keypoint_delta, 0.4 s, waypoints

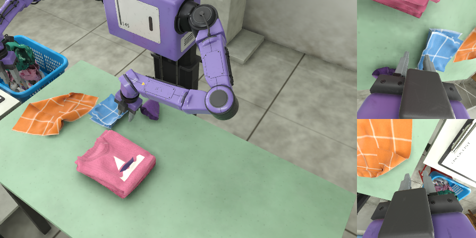R -665 893 970, 0 100 0, -100 0 -3, 34. L -214 994 873, -23 97 13, -83 -26 49, 39. Base. Camera 1835, 0 76 65, 100 0 0

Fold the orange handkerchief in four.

R500500500 L444414518554524473555493467 B500500500
